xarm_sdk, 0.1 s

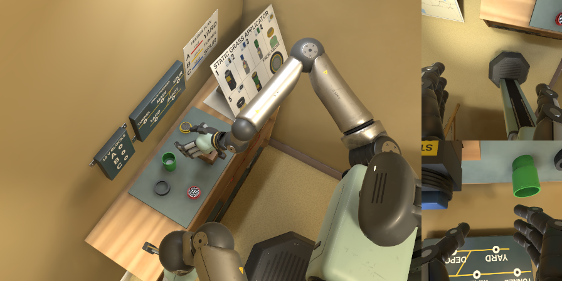R 641 -154 157, 80 -2 -60, 1 100 -2, 64, tips 0 -42 145, 23 40 147, 0 40 147, -23 40 147. L 408 262 346, 0 0 -100, 0 -100 0, 126, tips 0 76 145, 23 -74 147, 0 -74 147, -23 -74 147. Base. Camera 300 349 1234, 21 -43 -88, -90 -44 0
right.set_servo_cartesian([640.8, -154.2, 156.9, -177.8, 53.2, -179.1])
right.set_gripper_position(434)
right.move_thumb(0.0, -41.9, 144.9)
right.move_index(23.0, 39.8, 146.8)
right.move_middle(0.0, 40.2, 146.5)
right.move_ring(-23.0, 40.0, 146.9)
left.set_servo_cartesian([408.0, 262.0, 345.8, 180.0, 0.1, 0.1])
left.set_gripper_position(850)
left.move_thumb(0.0, 75.7, 144.9)
left.move_index(23.0, -74.1, 146.5)
left.move_middle(0.0, -74.1, 146.5)
left.move_ring(-23.0, -74.1, 146.5)
base.move(0.0, 0.0, 0.0)

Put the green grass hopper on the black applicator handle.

right.set_servo_cartesian([667.0, -129.9, 145.7, -178.2, 34.8, -178.8])
right.set_gripper_position(441)
right.move_thumb(0.0, -42.5, 145.2)
right.move_index(23.0, 40.2, 146.8)
right.move_middle(0.0, 41.0, 146.9)
right.move_ring(-23.0, 39.6, 146.9)
left.set_servo_cartesian([409.2, 261.1, 345.8, 180.0, 0.1, 0.1])
